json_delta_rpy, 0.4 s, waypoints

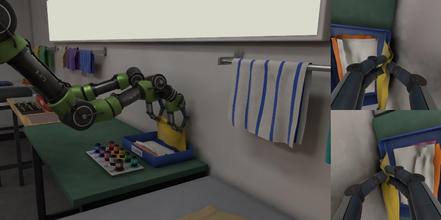R 768 -157 127, 22 -2 -97, -97 11 -23, 0, tips 0 -7 145, 12 6 146, -12 6 146. L 767 30 138, 23 0 -97, 97 1 23, 0, tips 0 7 146, 12 -7 147, -12 -5 147. Base. Camera 25 -1205 487, 52 82 -21, 84 -54 0

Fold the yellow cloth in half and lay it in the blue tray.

{"right": {"position": {"x": 0.0, "y": 0.0, "z": 0.2}, "thumb": {"thumb_x": 0.0, "thumb_y": 11.4, "thumb_z": -5.7}, "index": {"index_x": 0.0, "index_y": -10.0, "index_z": -4.6}, "middle": {"middle_x": 0.0, "middle_y": -9.8, "middle_z": -4.5}}, "left": {"position": {"x": -0.1, "y": 0.9, "z": 1.2}, "rotation": {"roll": 0.0, "pitch": 0.5, "yaw": 0.0}, "thumb": {"thumb_x": 0.0, "thumb_y": -14.9, "thumb_z": -7.5}, "index": {"index_x": 0.0, "index_y": 11.9, "index_z": -5.4}, "middle": {"middle_x": 0.0, "middle_y": 11.7, "middle_z": -5.7}}, "base": {"forward": 0.0, "left": -0.3, "turn_left": 0.0}}
